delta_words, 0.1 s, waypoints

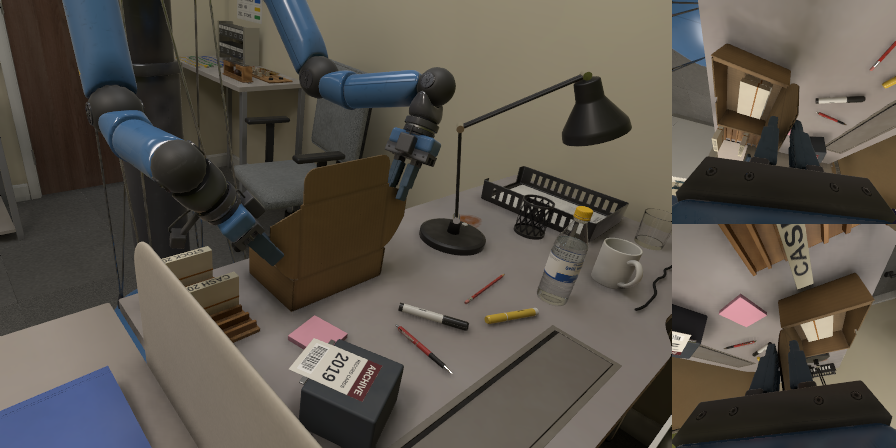R -72 426 691, 57 76 30, -46 1 89, 17. L 159 371 876, -26 91 -33, 79 0 -62, 19. Base. Camera 566, 4 46 89, 100 -10 0

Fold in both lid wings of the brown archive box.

R right 0 close 17 L right 1 up 1 close 19 B500500500
